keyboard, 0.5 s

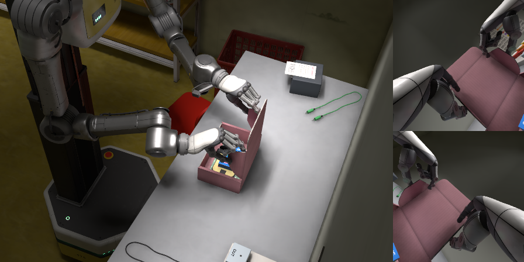R 151 1132 926, 77 61 -15, 63 -75 17, 25, tips 14 21 135, 16 79 135, 7 47 80, -11 44 71. L 222 1132 1098, 66 62 -42, -34 75 56, 25, tips 14 -22 135, 17 -79 136, 7 -47 80, -11 -44 71. Base. Camera 2152, 2 74 67, 100 -3 0

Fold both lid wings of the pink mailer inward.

R> d1 r16 s12 k6 q16 j8 x3 thumb 0 1 -1 L> d8 r17 w6 i10 e16 j1 x3 thumb 1 -2 0
